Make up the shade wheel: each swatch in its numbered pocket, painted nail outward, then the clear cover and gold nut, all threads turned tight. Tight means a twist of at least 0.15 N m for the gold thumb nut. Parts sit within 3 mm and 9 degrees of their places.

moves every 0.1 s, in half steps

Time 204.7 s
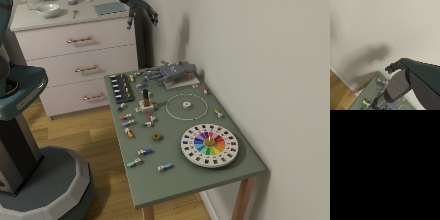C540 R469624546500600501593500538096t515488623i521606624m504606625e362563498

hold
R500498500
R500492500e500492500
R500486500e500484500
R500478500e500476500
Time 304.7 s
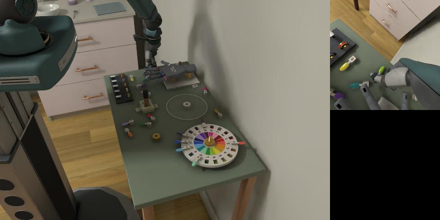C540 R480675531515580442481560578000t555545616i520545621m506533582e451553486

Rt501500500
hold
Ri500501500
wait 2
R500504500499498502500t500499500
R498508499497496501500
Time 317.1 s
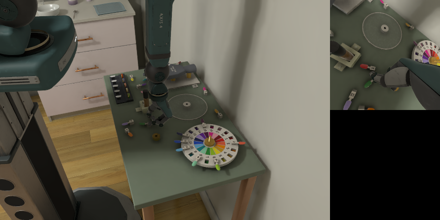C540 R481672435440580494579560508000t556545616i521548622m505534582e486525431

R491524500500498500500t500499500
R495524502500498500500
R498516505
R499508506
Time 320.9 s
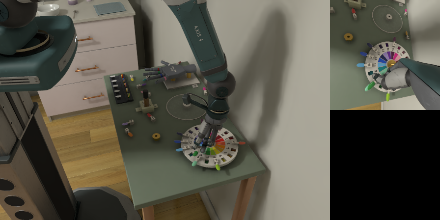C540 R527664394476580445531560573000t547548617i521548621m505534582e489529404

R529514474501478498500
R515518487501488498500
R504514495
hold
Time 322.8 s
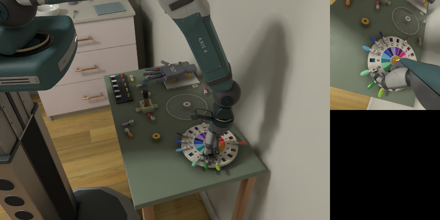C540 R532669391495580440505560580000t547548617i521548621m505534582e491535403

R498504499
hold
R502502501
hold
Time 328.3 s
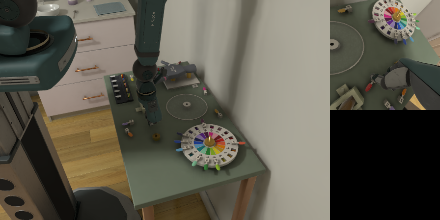C540 R479672443470580552540560431000t552544618i521547621m505534582e484524436

Rt505503498
hold
Rt502501499
hold
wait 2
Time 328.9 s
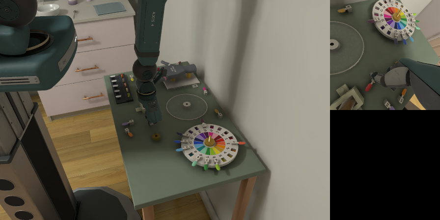C540 R479672443470580552540560431000t555546616i521547621m505534582e484524436

hold
R496502505t500499500
R494504508500498500500
R494514508
R497524507500498500500t500499500
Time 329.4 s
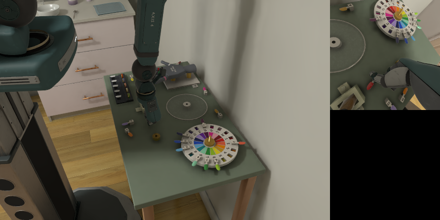C540 R478673445469580552541560431000t555545616i521547621m505534582e484526437

R499524506t500499500
R502516505
R505508504
R504502502
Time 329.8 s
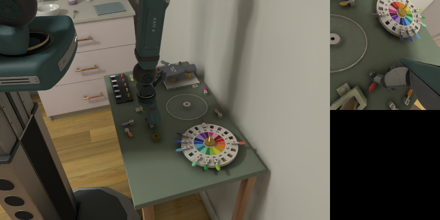C540 R478677446469580552541560432000t555544616i521547621m505534582e485529439

hold
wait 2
Rt497502501
hold
Rt497501501
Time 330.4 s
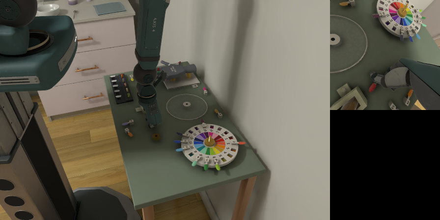C540 R479677446469580552541560432000t553545617i521547621m505534582e485529439

Rt497499501
hold
Rt497499501
Rt497501501
Rt497502500
Rt497502500
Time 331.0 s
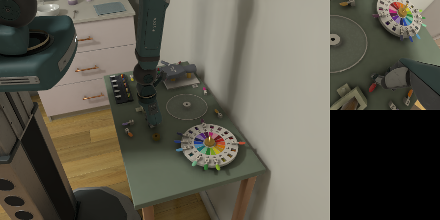C540 R479677446469580552541560432000t548545618i521547621m505534582e485529439

Rt497502500
Rt497502500
Rt497503500
Rt497504499
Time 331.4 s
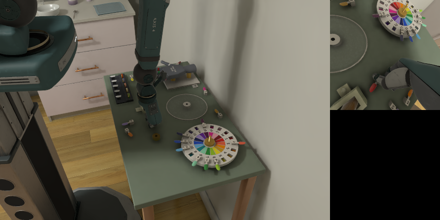C540 R479677446469580552541560432000t546547618i521547621m505534582e485529439

R500492500
R501480498
R506464496500506500500
R516452494500514500500
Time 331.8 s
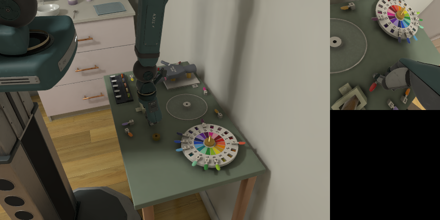C540 R479674446469580552541560431000t545549618i521547621m505534582e484525438

R542452484500538500500
R571460472500562500500
R597474464500582500500
R612486460499594502500
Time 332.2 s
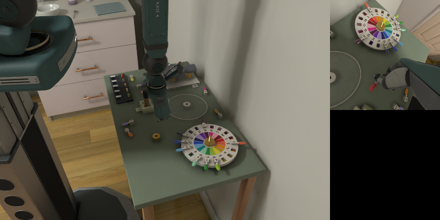C540 R494664441493580560509560421000t545549618i521547621m505534582e483517430

R619494458500598500500
R621496459500596500500
R622498462500594500500
R621500464500592500500
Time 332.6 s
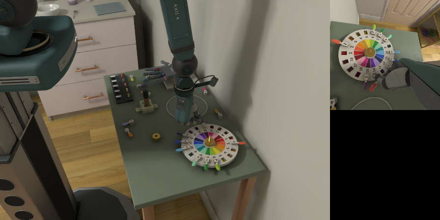C540 R521663432533580550455560434000t545549618i521547621m505534582e486520423

R614502465500586500500
R603504469501576498500
R586506474501562498500
R567508482501550498500
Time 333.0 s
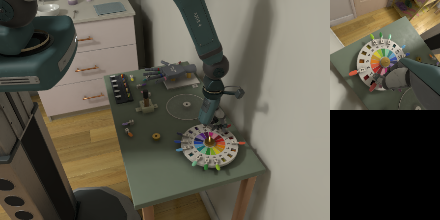C540 R544664424555580524427560467000t545549618i521547621m505534582e489529420

R544514489500532500500
R525518493500518500500
R511514496
R503506499
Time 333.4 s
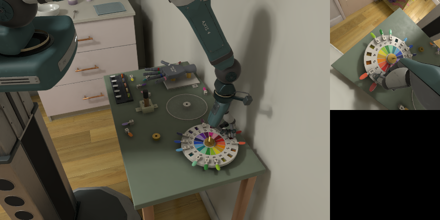C540 R550667422558580515422560480000t545549618i521547621m505534582e491536419

hold
hold
hold
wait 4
R502504501500502500500
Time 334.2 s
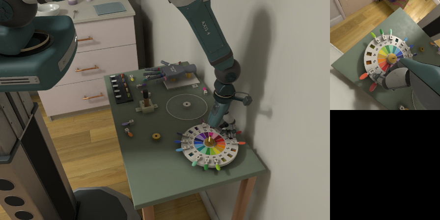C540 R550667422558580515422560480000t545549618i521547621m505534582e491536419

R503508499
R503508499
R503508499
R499506502
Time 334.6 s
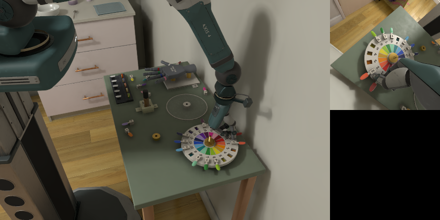C540 R551669422558580515422560481000t545549618i521547621m505534582e491537419

R498504504
R499502502
R502502496
R501504498
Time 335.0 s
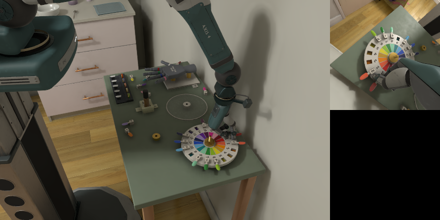C540 R551670422558580515422560481000t545549618i521547621m505534582e491538419

hold
R499502502
hold
hold
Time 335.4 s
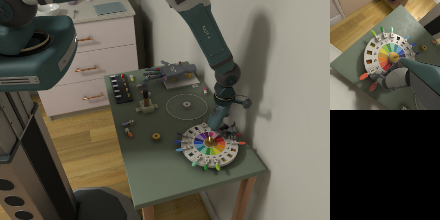C540 R551670422558580515422560481000t545549618i521547621m505534582e492538419

hold
Rt502496501
hold
Rt502496501
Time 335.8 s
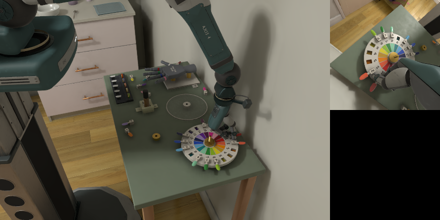C540 R551670422558580515422560481000t547546618i521547621m505534582e492538419

Rt502496501
Rt502496501
Rt501496501
Rt501497501
hold
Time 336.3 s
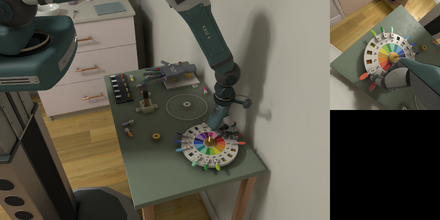C540 R551670422558580515422560481000t550540620i521547621m505534582e492538419

Rt501498501
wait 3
R500490500t497500501
R497482501500498500500
R491480500500492500500
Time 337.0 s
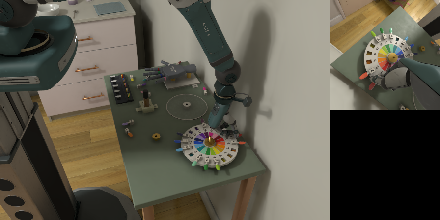C540 R550668422558580515423560480000t547539621i521547621m505534582e491537419

R481482503500482500500
R466488503500466500500
R452494505500450500500
R440498506500438500500
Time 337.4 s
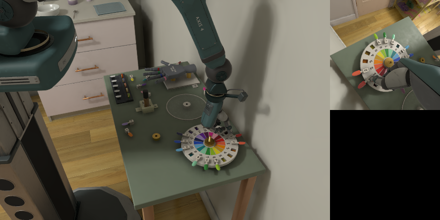C540 R542666424551580531432560459000t547539622i521547621m505534582e490530419

R431498509500428500500
R421500511500418500500
R418500512500412500500
R417500514500410500500
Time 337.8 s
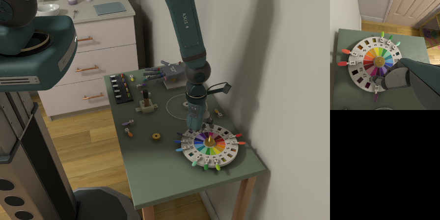C540 R525666427525580555468560427000t547539622i521547621m505534582e488524418

R418500516500408500500
R420500517499408502500
R420500517499406502500
R419500519500404500500
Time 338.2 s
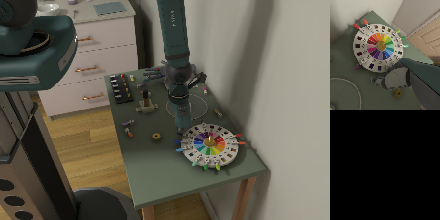C540 R506666431484580558521560423000t547539622i521547621m505534582e486520420

R419500521500402500500
R418502523499400502500
R417502525499398502500
R416502526500396500500
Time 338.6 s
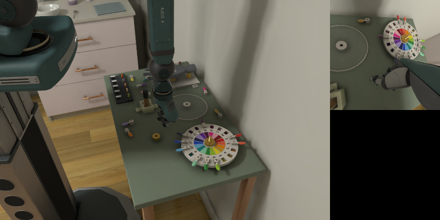C540 R487666435449580532567560457000t547539622i521547621m505534582e485519425

R417504525500396500500
R424506523500402500500
R434508521500412500500
R444512517500426500500
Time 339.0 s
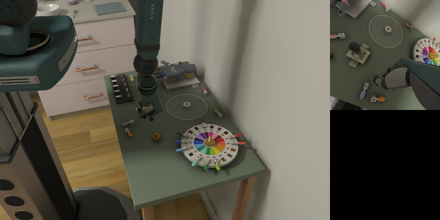C540 R471667439441580493579560510000t547539622i521547621m505534582e483520435

R455516513499442502500
R473518508500464500500
R488520503500484500500
R496514500
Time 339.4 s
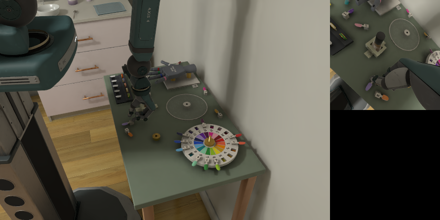C540 R466671439444580479575560528000t547539622i521547621m505534582e482524441

R500508500
R500502500500500500500
hold
R500500500
hold
Rt500506498
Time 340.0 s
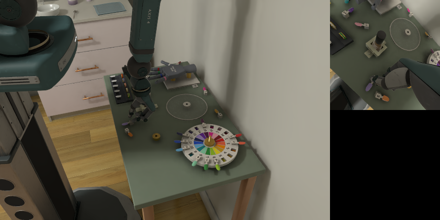C540 R466672440443580479575560528000t547539622i521547621m505534582e482525442

Rt507506495
hold
Rt506502497
Rt503501499
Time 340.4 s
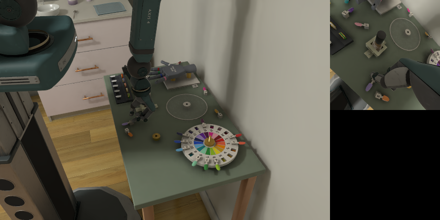C540 R466672440443580479575560528000t554545617i521547621m505534582e482525442

hold
hold
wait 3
R496500498t500499500
R491502496
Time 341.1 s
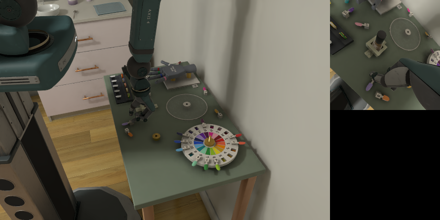C540 R466672439443580479575560528000t555545617i521547621m505534582e482525442

R491514496500498500500
R492524499t500499500
R495524502t500499500
R496516505
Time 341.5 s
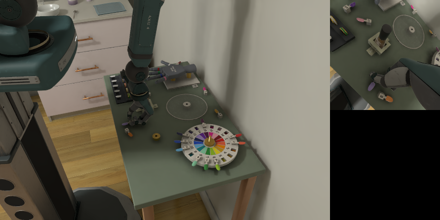C540 R464676439444580479575560528000t555544617i521547621m505534582e484529443

R498508504t500499500
R499504502
hold
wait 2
Rt497502501
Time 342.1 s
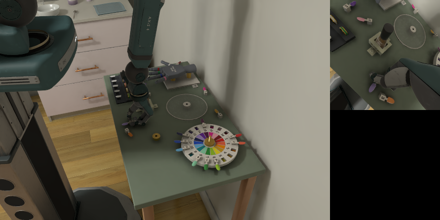C540 R464677440444580479575560528000t555544617i521547621m505534582e484530444

hold
hold
Rt497500501
Rt497499501
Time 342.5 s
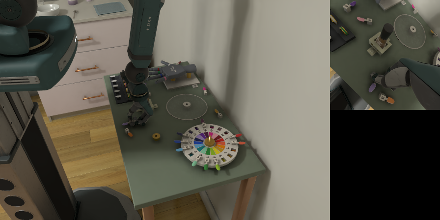C540 R464677440444580479575560528000t551545618i521547621m505534582e484530444

hold
Rt497500501
Rt497502500
Rt497502500
Rt497502500
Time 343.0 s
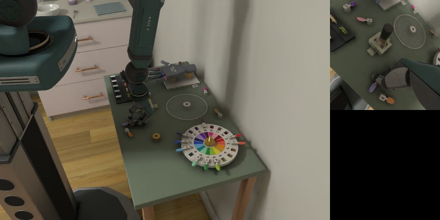C540 R464677440444580479575560528000t547546619i521547621m505534582e484530444

Rt497503500
Rt497504499
R500498500
R500492500
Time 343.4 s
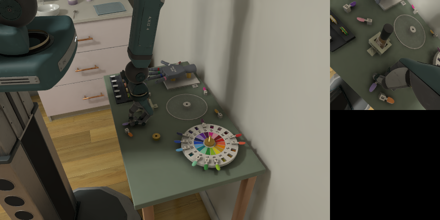C540 R464677440444580479575560528000t545548618i521547621m505534582e484530444

R500482500
R503466499500502500500
R509454495500510500500
R534452487500528500500
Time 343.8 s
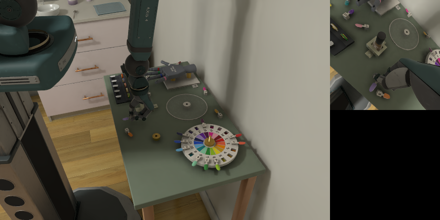C540 R465669439443580482576560524000t545548618i521548621m505534582e482523442

R561458475500548500500
R590470463499566502500
R607482455499578502500
R615492452500580500500
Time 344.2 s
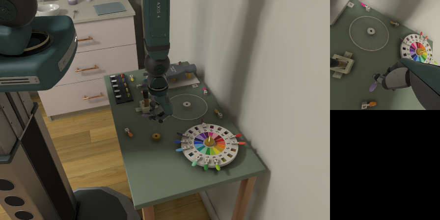C540 R485663432441580512578561484000t545548618i521548621m505534582e483516427

R615498452500578500500
R606500457500568500500
R592504464501558498500
R574508471501546498500
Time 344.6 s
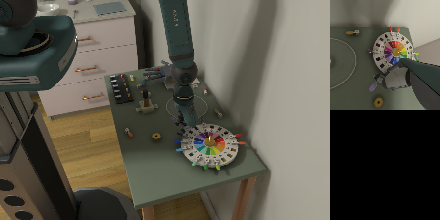C540 R505663425451580536564561453000t545548618i521548621m505534582e486519416

R558510478500534500500
R536514488500522500500
R516518494501510498500
R505514498
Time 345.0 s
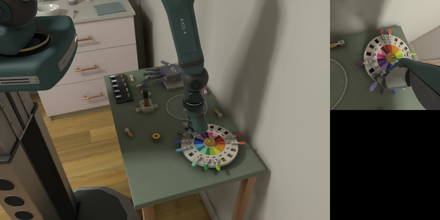C540 R514667422458580544554560442000t545548618i521548621m505534582e488524413

R502508501
R500504500500500500500
hold
hold
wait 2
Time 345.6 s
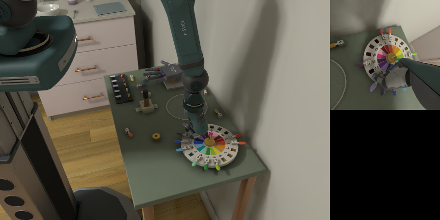C540 R514668422459580544555560442000t545549618i521548621m505534582e488525413

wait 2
R497502501
R497506503
R498508504
R501508503
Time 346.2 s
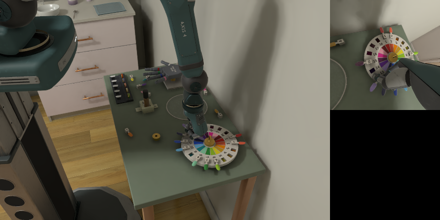C540 R514669423458580544555560442000t545549618i521548621m505534582e489526413

R498506499500502500500
R497504497
R498502499
R501502503
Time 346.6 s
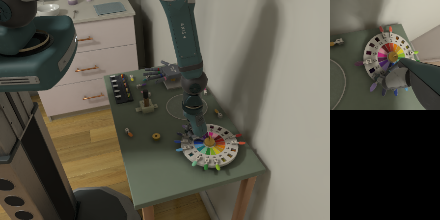C540 R513670423459580544554560441000t545549618i521548621m505534582e489526413

R502504501
hold
R498502499
hold
